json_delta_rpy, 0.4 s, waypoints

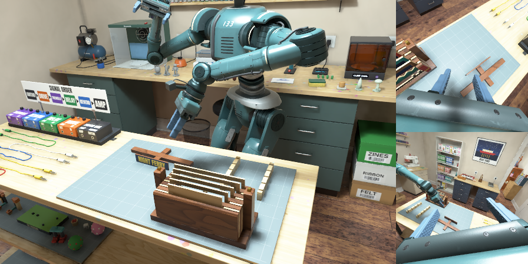R 375 -114 1302, 58 78 -23, 79 -46 41, 110. L 482 268 984, 54 -14 -83, -26 -96 -1, 52. Base. Camera 788 1057 1402, -40 -79 -46, -88 48 -6

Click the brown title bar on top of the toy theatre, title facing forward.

{"right": {"position": {"x": 0.1, "y": -0.1, "z": 0.0}}, "left": {"position": {"x": -8.2, "y": -65.9, "z": -53.3}, "rotation": {"roll": -0.3, "pitch": -0.2, "yaw": -28.9}}, "base": {"forward": -0.1, "left": -0.1, "turn_left": 0.0}}
